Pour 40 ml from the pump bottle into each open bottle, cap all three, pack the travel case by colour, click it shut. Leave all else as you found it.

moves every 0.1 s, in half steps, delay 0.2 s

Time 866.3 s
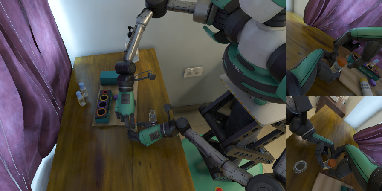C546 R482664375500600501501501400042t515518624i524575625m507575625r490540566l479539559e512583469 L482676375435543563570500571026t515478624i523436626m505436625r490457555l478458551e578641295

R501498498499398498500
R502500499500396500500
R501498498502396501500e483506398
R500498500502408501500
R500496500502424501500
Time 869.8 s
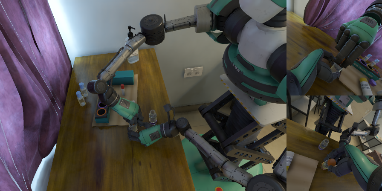C546 R482664376500600500598500482021t515528624i524563625m506562625r490540561l479540555e507597439 L482676375435543563570500571026t515478624i524437626m507436625r490457555l478458551e578641295

hold
Rr500501498l500501498
hold
hold
R500500500500510500500r500501499l500501499
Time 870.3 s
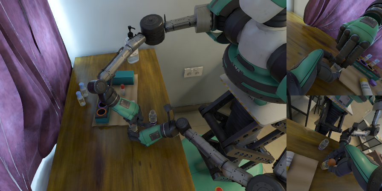C546 R482664376500600500598500482021t515528624i524563625m506563625r490541557l478541552e507597439 L482676375435543563570500571026t515478624i523437625m507436625r490457555l478458551e578641295

R500502500500534500500e500496531
R500504500500560500500
R499506502499584502500r499501499
R499506502499598502500e512492599
R499506502498602501500 Lt503470490i498517494
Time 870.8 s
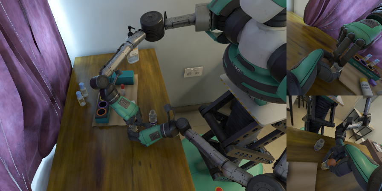C546 R482664375499600500582501443020t515528624i524563625m506562624r490542556l478542551e508597450 L482676375435543563570500571026t515478624i523436625m507436625r490457555l478458551e578641295

R500506500498602501500e522478585
R500506500499602502500
R499506502499592502500e515450544
R499506502498576501500
R498506501500564500500
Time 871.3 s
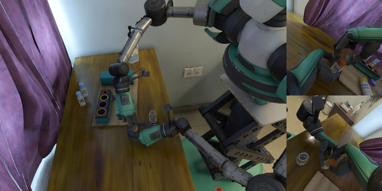C546 R482664375499600501511501401020t515528624i524563625m506562624r490543556l478542551e512591468 L482676375435543563570500571026t515478624i523436625m507436625r490457555l478458551e579641295

R499506502500558500500e503472503
R502506501499560502500e505510512
R502506501499562502500e506546516
R499506502502566501500e504556509
R498506501502580501500
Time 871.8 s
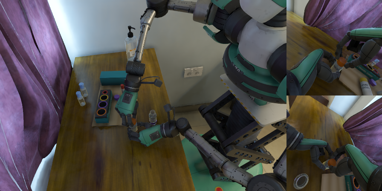C546 R482664375500600499454500411020t514528624i524563625m506562624r490543556l478542551e514583473 L482676375435543563570500571026t515477624i523436625m507436625r490457555l478458551e579641295

R498506499501594502500t505526491m499490496
R498504499501600504500
R498504499501600502500e476524429
R498504499501588502500
R498502499501572502500t509526491m500489496
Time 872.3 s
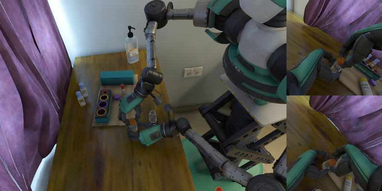C546 R482665376500600499404500472020t512528624i524563625m506562624r490543556l478542551e512595468 L482676375435543563570500571026t515477624i523436626m507436625r490457555l478458551e578641295

R500502500501544502500
R499502502502518501500t514526491m500487495 Lt504472491m498514494
hold
hold
Rt516526491
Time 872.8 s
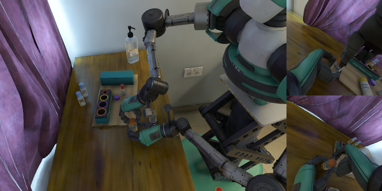C546 R482665376500600499401500516019t509528624i524561625m507564625r490543556l478542551e509599456 L482675375436543564571500571026t514477624i523435626m506435626r490457555l478458551e578641295

hold
hold
hold
Rt516527490
hold
